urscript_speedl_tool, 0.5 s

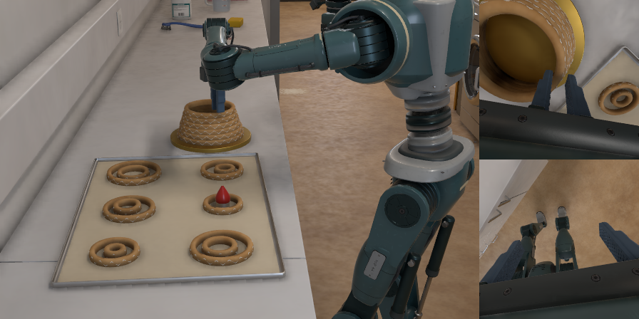R 266 468 1969, 0 100 0, 57 0 82, 110. L -67 576 1839, 0 100 0, 45 0 -89, 20. Base. Camera 689, -1 37 93, 100 1 0

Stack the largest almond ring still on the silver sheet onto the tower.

speedl(in_tool([0.000, 0.000, 0.000, 0.00, 0.00, 0.00]), a=5) # right
rq_move(0) # right
speedl(in_tool([-0.156, 0.086, -0.010, 0.00, 0.00, -0.61]), a=5) # left
rq_move(208) # left
set_base([0.000, 0.000, 0.000])
